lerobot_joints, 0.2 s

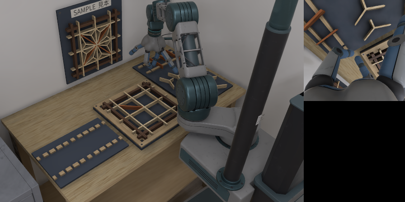R joints -43 64 39 80 -2 60 -128, 618 -44 881, 2 1 -100, -32 95 1, 9, tips 0 -14 157, 129 0 133, 0 14 158, -121 0 140. Torso joints 559. Base. Camera -408 785 1759, 59 -49 -64, -60 -80 5
{"j1.pos": -43.1, "j2.pos": 63.9, "j3.pos": 39.3, "j4.pos": 79.9, "j5.pos": -2.0, "j6.pos": 60.1, "j7.pos": -127.6, "grip.pos": 5, "thumb_x.pos": 0.0, "thumb_y.pos": -13.8, "thumb_z.pos": 157.4, "index_x.pos": 128.9, "index_y.pos": 0.0, "index_z.pos": 133.2, "middle_x.pos": 0.0, "middle_y.pos": 14.0, "middle_z.pos": 157.6, "ring_x.pos": -120.5, "ring_y.pos": 0.0, "ring_z.pos": 140.3, "t1.pos": 559.5, "forward.pos": 0.0, "left.pos": 0.0, "turn_left.pos": 0.0}

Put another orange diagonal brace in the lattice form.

{"j1.pos": -34.9, "j2.pos": 57.5, "j3.pos": 44.8, "j4.pos": 70.6, "j5.pos": -2.0, "j6.pos": 63.4, "j7.pos": -123.0, "grip.pos": 5, "thumb_x.pos": 0.0, "thumb_y.pos": -13.5, "thumb_z.pos": 157.9, "index_x.pos": 128.4, "index_y.pos": 0.0, "index_z.pos": 132.7, "middle_x.pos": 0.0, "middle_y.pos": 14.2, "middle_z.pos": 157.8, "ring_x.pos": -120.6, "ring_y.pos": 0.0, "ring_z.pos": 140.2, "t1.pos": 559.5, "forward.pos": 0.1, "left.pos": 0.0, "turn_left.pos": 0.0}
